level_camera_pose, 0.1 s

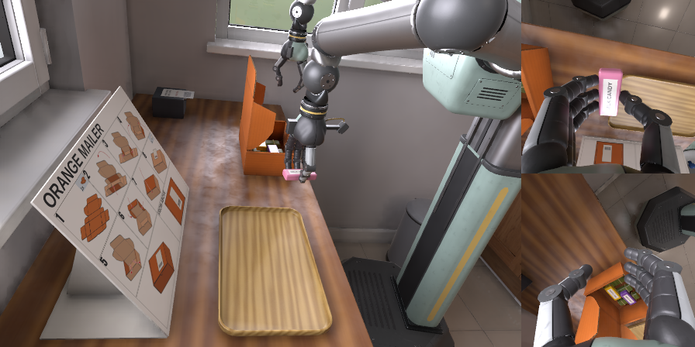R 143 360 1205, -1 100 1, 91 1 -42, 47, tips 0 -33 145, 23 32 147, 0 32 147, -23 32 146. L 149 428 735, -1 100 0, 19 0 -98, 27, tips 0 25 145, 23 -21 146, 0 -20 147, -23 -19 147. Base. Camera 1336, 6 52 85, 99 -12 0
R536590551499600501591501458047t500500500i500500500m500500500r500500500 L537607434499600500519500402027t500500500i500500500m500500500r500500500 B500500500

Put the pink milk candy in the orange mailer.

R536590551499600501591501458048r500501500 L542604449500600501518501402013t500487496i500506498m500508498r500507498
